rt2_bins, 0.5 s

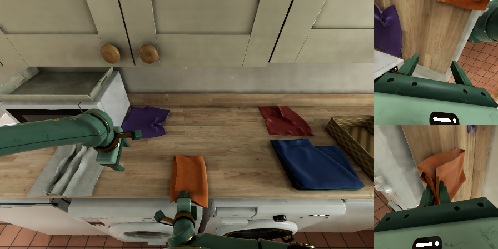R 333 10 929, 81 1 -59, 59 1 81, 16. L 402 226 1117, 24 0 -97, -97 0 -24, 80. Base. Head 0 46. Camera 98 0 1591, 70 0 -72, 0 -100 0

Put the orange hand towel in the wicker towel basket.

0 124 128 128 128 128 128 227 128 128 128 128 128 128 70 128 128 128 128 128
